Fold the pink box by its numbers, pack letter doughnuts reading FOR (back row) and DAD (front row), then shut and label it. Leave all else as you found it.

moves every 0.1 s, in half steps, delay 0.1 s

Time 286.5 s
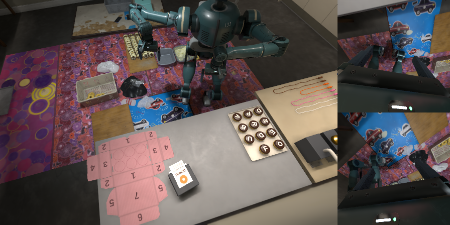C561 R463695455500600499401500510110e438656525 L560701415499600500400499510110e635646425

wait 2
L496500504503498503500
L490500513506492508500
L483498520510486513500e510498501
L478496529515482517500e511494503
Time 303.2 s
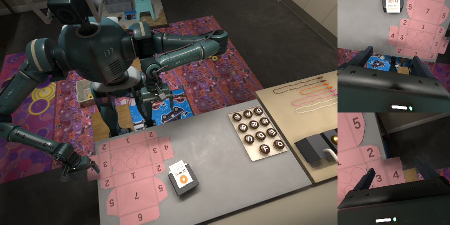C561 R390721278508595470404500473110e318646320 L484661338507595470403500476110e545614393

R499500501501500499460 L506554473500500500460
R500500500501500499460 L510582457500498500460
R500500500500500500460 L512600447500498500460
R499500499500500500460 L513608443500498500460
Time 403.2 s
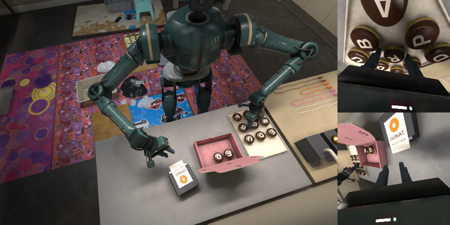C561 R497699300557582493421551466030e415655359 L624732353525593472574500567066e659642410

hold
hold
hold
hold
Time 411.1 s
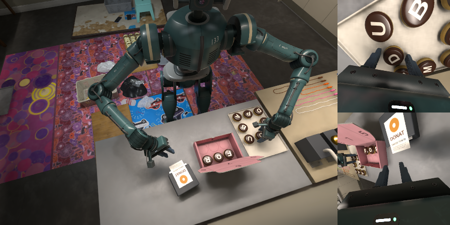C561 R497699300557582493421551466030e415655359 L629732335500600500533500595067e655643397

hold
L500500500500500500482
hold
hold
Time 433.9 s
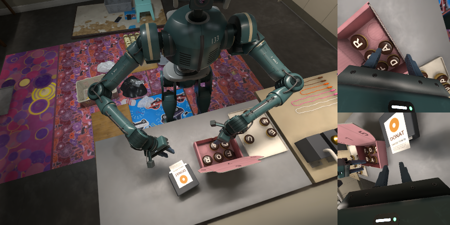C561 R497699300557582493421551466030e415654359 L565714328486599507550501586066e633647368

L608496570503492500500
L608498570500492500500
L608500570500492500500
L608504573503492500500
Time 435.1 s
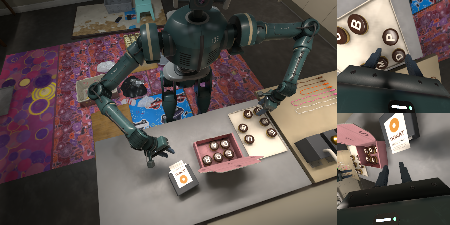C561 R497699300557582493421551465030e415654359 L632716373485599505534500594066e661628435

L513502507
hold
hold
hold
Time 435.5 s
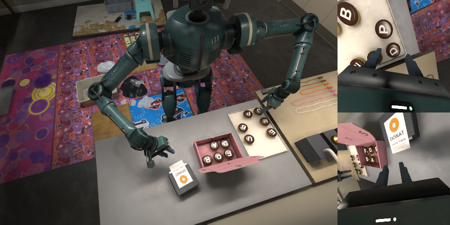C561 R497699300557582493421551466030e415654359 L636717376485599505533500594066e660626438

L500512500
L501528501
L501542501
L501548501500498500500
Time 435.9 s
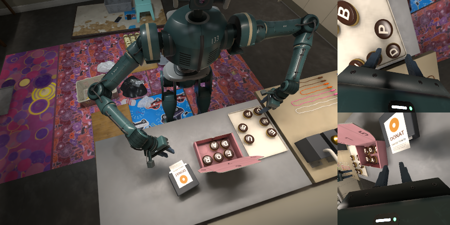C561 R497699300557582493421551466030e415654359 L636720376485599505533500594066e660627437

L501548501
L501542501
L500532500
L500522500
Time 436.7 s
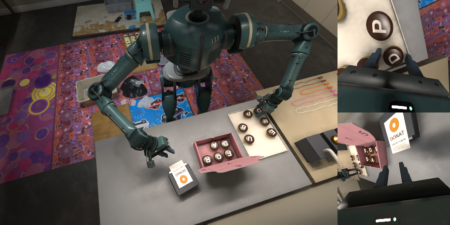C561 R497699300557582493421551466030e415654359 L637733377485599505532500595066e661632431

hold
hold
hold
hold
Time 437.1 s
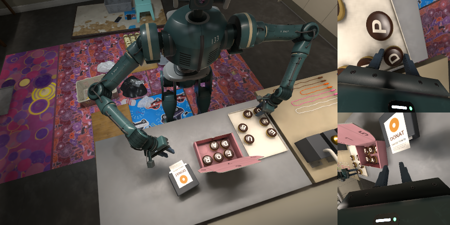C561 R497699300557582493421551466030e415654359 L637733377485599505532500595052e661632431

hold
hold
hold
L500486500
L499470499
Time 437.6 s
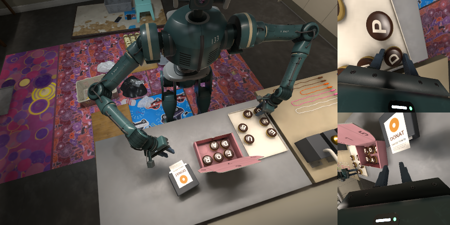C561 R497699300557582493421551466030e415654359 L637733377485599505532500595049e661632431

L497452497
L490444490
L461448471500504500500
L428458448500508500500
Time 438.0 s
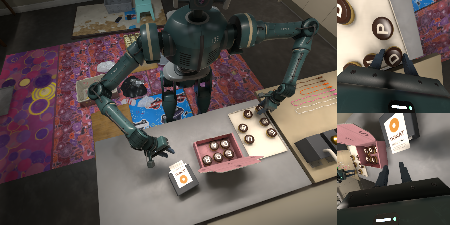C561 R497699300557582493421551465030e415654359 L636724376485599505532500595049e661629434

L408470434500508500500
L402480429500508500500e499532405
L402484429500508500500
L402482429500508500500
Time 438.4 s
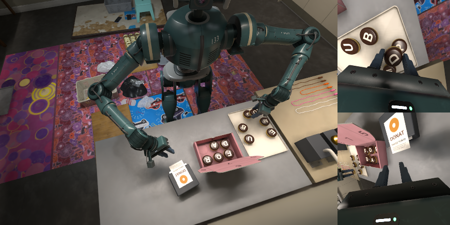C561 R497699300557582493421551466030e415654359 L618717364485599506537500593049e661634421

L398486430500508500500
L398488427500508500500
L398494430500508500500
L398498433499508501500
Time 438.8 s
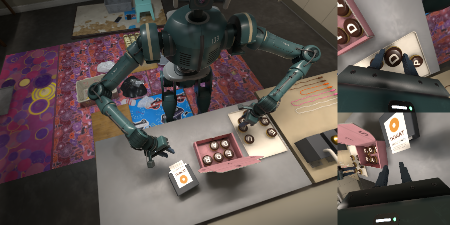C561 R497699300556582493421551466030e415654359 L597713348486599507543500590049e655641397

L397502434499508501500e433518397
L397504434500508500500
L395504433500508500500
L395504433499508501500
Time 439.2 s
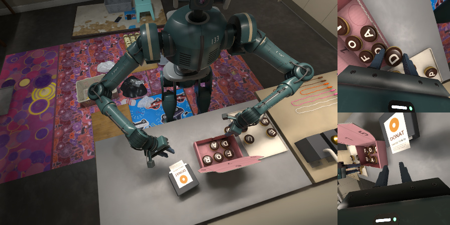C561 R497699300556582493421551465030e415654359 L575714334486599508548499588049e641645375

L394504434497508500500
L398504436497508500500
L415504447499508501500
L438502460499506501500e433496466
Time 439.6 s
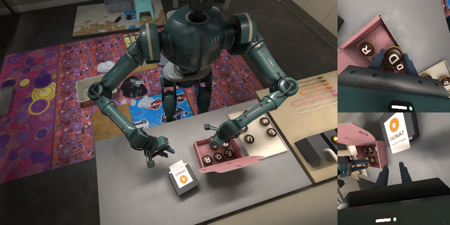C561 R497699300556582493421551466030e415654359 L552714321487599509553500585049e620649359

L466502478e460496481
hold
hold
hold
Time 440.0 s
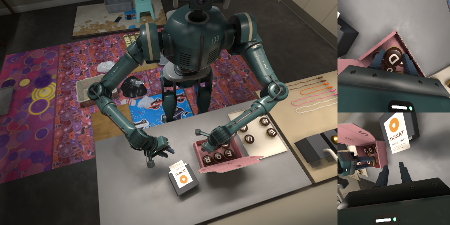C561 R497699300557582493421551466030e415654359 L543715315487599509555500583049e611649355

hold
hold
L499514501
L497532506
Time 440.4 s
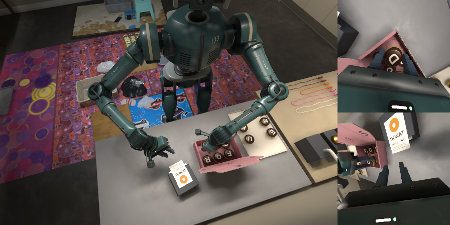C561 R497699300557582493421551466030e415654359 L544715315487599508555500583049e611649355

L497550506
L500560503500498500500
L500560500
L499552501
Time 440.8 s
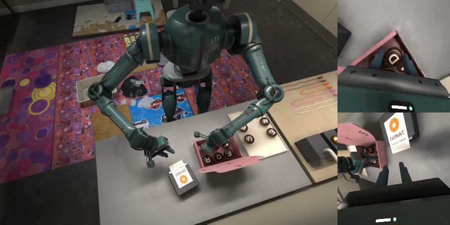C561 R497699300557582493421551466030e415654359 L543726316487599508555500584049e609654356

L499536501
L500520500500500500512
L500508500
hold
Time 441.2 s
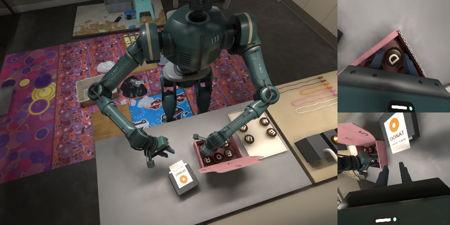C561 R497699300557582493421551465030e415654359 L543733316487599509555500584053e607658357

L500500500
hold
hold
R513498490493486496500 L500484500
R529496478483470492500 L500466500
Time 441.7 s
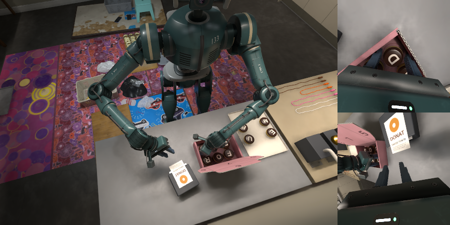C561 R498699300557582494422551465030e415654359 L543733316487599509555500584061e607658357

R544494465474456486500 L501446499
R553494459469446484500 L501436499e511464488
R557492455464440482500 L499428499
R557492455464440482500 L507428501501498501469
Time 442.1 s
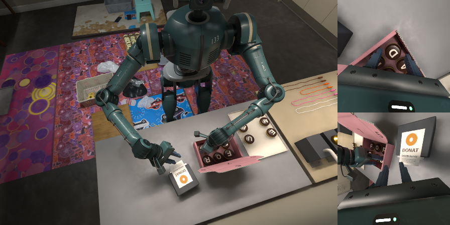C561 R507698292566575500445548432030e423658353 L543721316487599508555500584061e610653356

R557492455464438482500 L544428509503490508500
R556492456461438482500 L581432517506480517500
R556492456461440482500 L604432522508474521500
R554494458464442482500 L605432523508474521500e608474573
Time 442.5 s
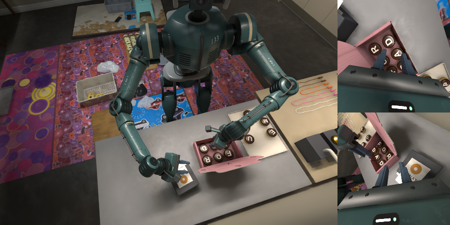C561 R519697283573568513488530405030e440661343 L555705318478597509546502589035e622647359

R543494464470452485500 L602432523508474521500e597472578
R532496472477464489500 L604432519508472524500e584476583
R515498484486480495500 L605436512509470525500e573482586
L606448499509468528500e557488579
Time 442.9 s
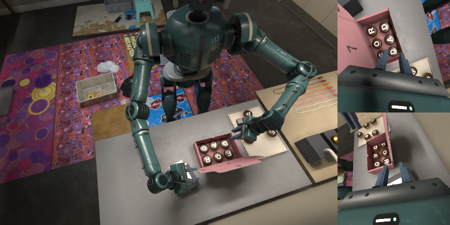C561 R528695277573564524522512403030e461655335 L577691323460591507527504596030e643642376

L604474472511460532500e537500560
R499502499 L598502441512454537500e513516529
L583532419514454538500e491528497
L567546409512456537500
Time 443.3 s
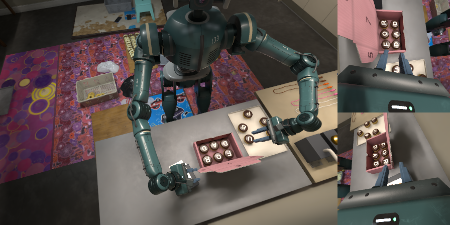C561 R528696276573564524523510403030e464654334 L599687315438578498497499600030e651642389

L552546420509462531500
L537536438506472522500
L519520466503484511500
L504508487
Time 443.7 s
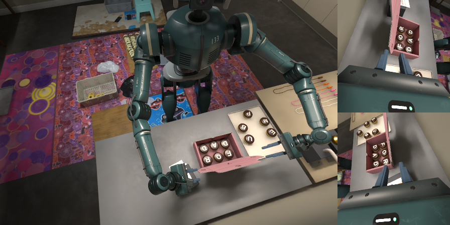C561 R528696276573564524523510403030e464654334 L609695299424564486474489596030e645649382

hold
hold
hold
hold
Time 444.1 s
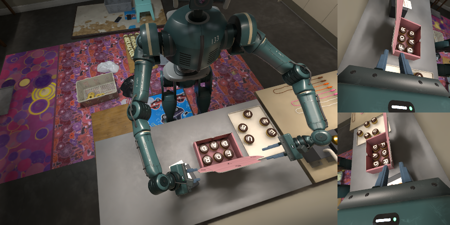C561 R528696276573564524523510403030e464654334 L609695299424564486473489596030e644650381

R507508507500504500500 L487508496
R514516514500506500500 L476516493
R520526517500506500500 L464524491
R524528515500506500500 L463526492499500499500
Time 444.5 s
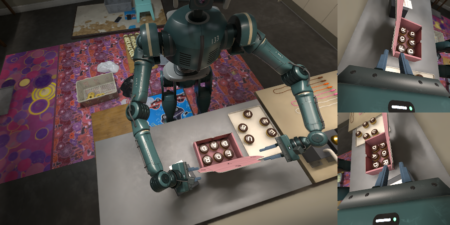C561 R530698278573564522520510403030e462657335 L606698298424564486473489596030e644651381

R526524514 L467524494
R519516509500502500470 L477518498500500500470
R510508504 L487510499
hold
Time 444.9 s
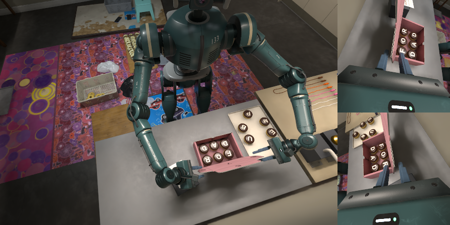C561 R535702280574564520517510402022e461661337 L600702297425564485473490596024e641653379

hold
R500500500
R500506497499500501500
R501506499499502501500 L501504499500498500500
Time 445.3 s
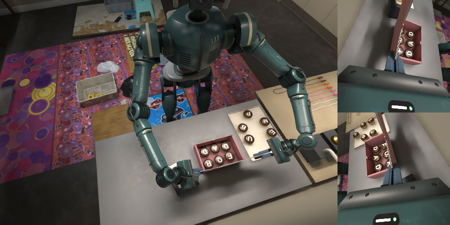C561 R535702281574564520518510402002e462661337 L599702297425564485473490596002e641653379

R499506504497514503500 L499504504499486499500
R499506513496530504500e428524526 L495502511498470496500e541490553
R498504523494544506500 L492502520497456494500e553480572
R498504528494554506500 L489500526496446493500
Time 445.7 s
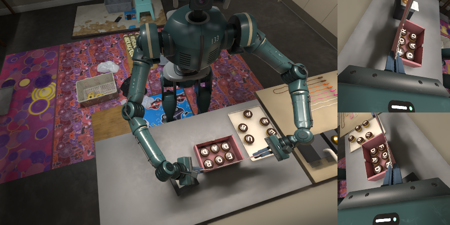C561 R534702282576565508504508400002e454663340 L599702298429565474459491591002e645653384

R499504530497554506500 L486500526497446494500
R502506527497548506500 L485500522498452496500
R503506523499544504500 L486500517498456496500
R505508521499540504500 L485500516498458496500
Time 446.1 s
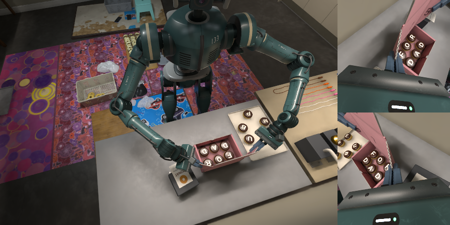C561 R535701287572566478467504406002e438666348 L597701303446566448428495569002e654647398

R505508521500538503500 L485500516498462496500e505500515
R505508521500536503500 L485500513500464497500e499520513
R505510521497538503500 L485502510497462497500e490546513
R508512521494542500500 L482502507493458496500e482566510
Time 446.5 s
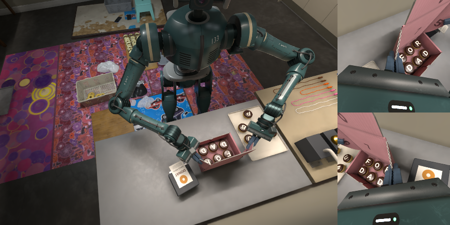C561 R535701291562566456441502419002e435669351 L594701307464566434411497546002e656646403

R509514522493546499500 L480504509490452496500e472578506
R513516524490550496500e552572541 L476506510489448497500
R513518527487554493500 L475508512484444499500
R513522527481554491500 L473510513477446501500
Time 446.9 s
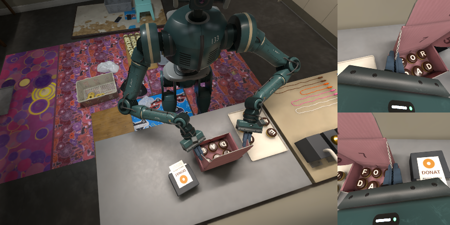C561 R537701295543558431416498445002e442681358 L591702310494559420400502509002e651662405

R512524528477552486500 L473514513472448501500
R508530527467542482500 L476520516460458501500
R503536528457530481500e528540572 L478526520452470498500e437568525
R501536525459514485500e507524554 L483526520455486495500e460542528
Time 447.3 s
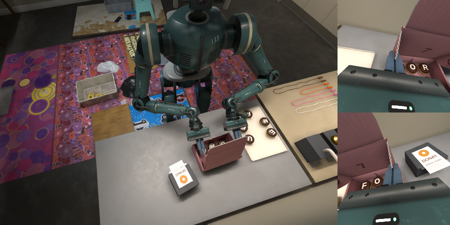C561 R538705301521535409402502478002e455696373 L586705314525536410404500473002e636682405

R500530520466504492500e499512533 L489524517463496495500e478524523
R502522513482500499500 L492516512480502498500e490512516
R503512506494500503500
hold
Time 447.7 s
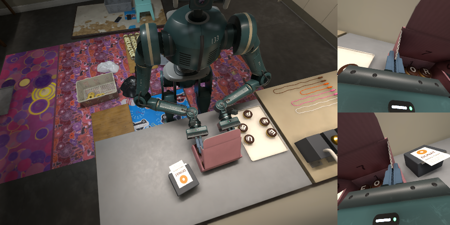C561 R538709304519513403402506482002e456699381 L585709316531513406405498468002e630688410

L496504502502504504500
hold
hold
L496504502502502504522
hold
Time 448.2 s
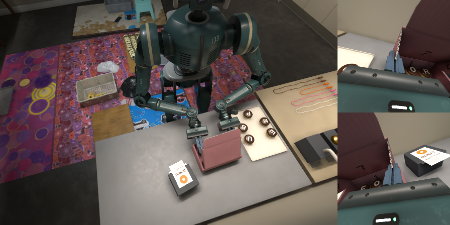C561 R538709304519513403402506482002e456699381 L585708316531513406405497469002e630688410

hold
L500504500500502500500
L500502503
L491498521500496500500
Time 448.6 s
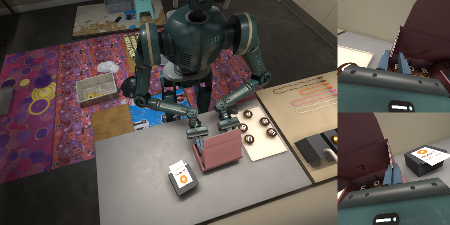C561 R538709304519513403402506481002e456699381 L584709317530514405405496470025e630688410

L480490544504492498538
L479466560515502487500
L490440562531518474500e544468512
L508424549542530465500e571440498
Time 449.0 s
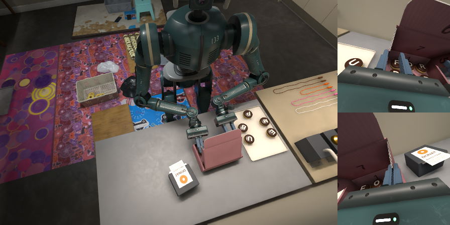C561 R539709304520513403402506481002e456699381 L581706325531517407405501469034e629689414

L516418535546534458500e570428484
L517420519545512447500e510476449
L516426510544484434500e438528405
L499446499546494449500e431528401
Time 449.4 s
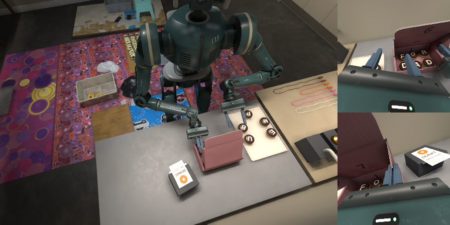C561 R539709304519513403402505481002e456699381 L583689333524538411407537491063e640679410

L477466486549520478500
L467478480551540496500
L463480478551546505500
L445478462541548498500
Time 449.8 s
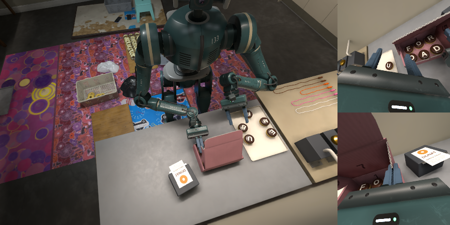C561 R539709304519513403402505481002e456699381 L580680332526560424419556517063e630681393

L422472437525550488500
L409470421524548478500e435454391
L409472421533542471500e432414374
L411472423540538467500e434376376
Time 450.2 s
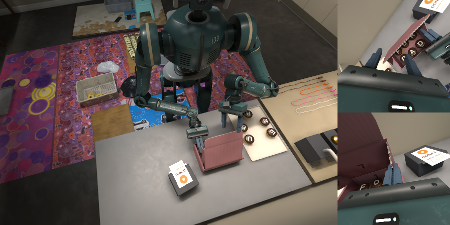C561 R539709304519513403402505481002e456699381 L565675320506576436437553556063e622674375

L415472424540536467500e428356393
L434492439533528474500e440382429
L461520463521518484500e464432465
L484528482510508493500e486476489
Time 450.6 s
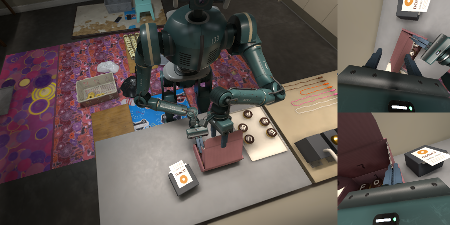C561 R539709304519513403402505481002e456699381 L547670305512589457466545583063e607648353

L497518492e497494497
L500506497
hold
hold
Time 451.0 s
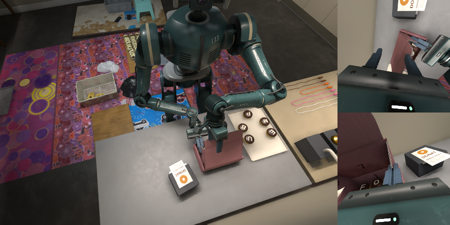C561 R539709304519513403402505481002e456699381 L545673303514591460471542586063e605644352

hold
hold
L503512500500504500500
L504524501503506500500
L503538508511506503500
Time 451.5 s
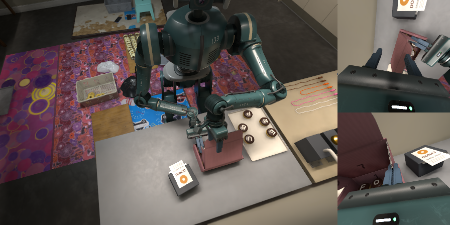C561 R539709304519513403402505481002e456699381 L545674303513591460472542586063e606645352

L500546517521504507500
L503554520528502508500
L510558515531500508500
R499504499 L517552508527500506500
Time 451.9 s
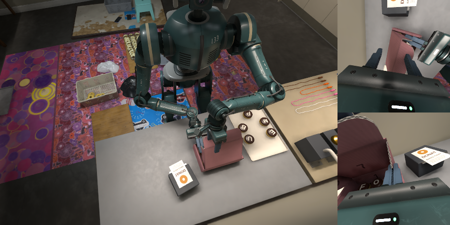C561 R539709305520512403402504481002e456699381 L545682306508596472473529592062e607649353

L517538502520500505500
L513524501511500503500
hold
hold
